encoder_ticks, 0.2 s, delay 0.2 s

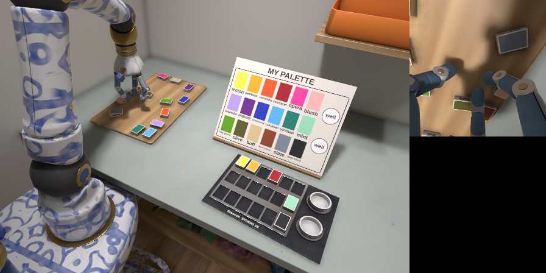R joints -7 11 6 109 0 59 -66, 450 89 53, 1 2 -100, 19 98 2, 30, tips 0 -39 147, 13 8 147, -13 8 147. Torso joints 372. Base. Camera -199 -407 540, 72 26 -64, 37 -93 4
1964,2171,2112,3293,2044,2720,1301,30,0,-39,147,13,8,147,-13,8,147,372,0,0,2048

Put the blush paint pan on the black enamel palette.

1885,2247,2145,3211,2013,2727,1425,31,0,-40,147,13,8,147,-13,8,147,372,0,0,2048
